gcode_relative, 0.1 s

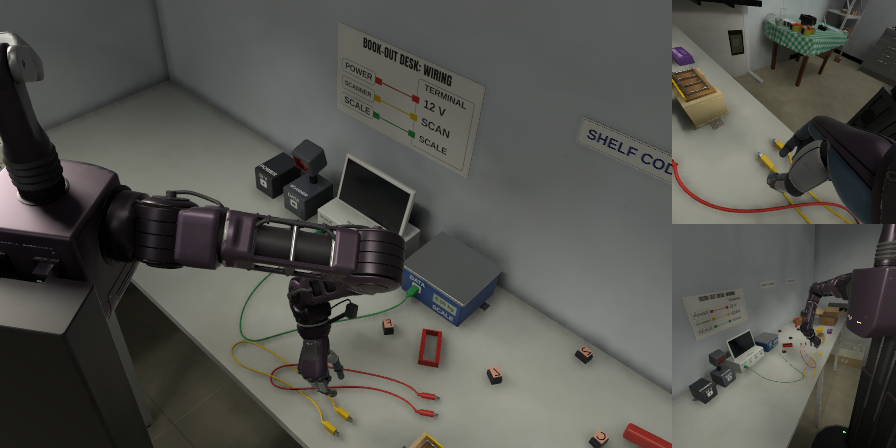R 132 -412 82, 9 -45 -89, -95 22 -20, 13, tips 12 21 105, 12 57 105, 6 36 63, -8 34 56, -18 33 50. Base. Camera -549 -509 1139, 73 11 -68, 16 -99 1

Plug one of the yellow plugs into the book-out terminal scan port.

G91 G1 X-9.0 Y7.8 Z-5.4 A0.0 B-0.1 C-4.2 S12.9
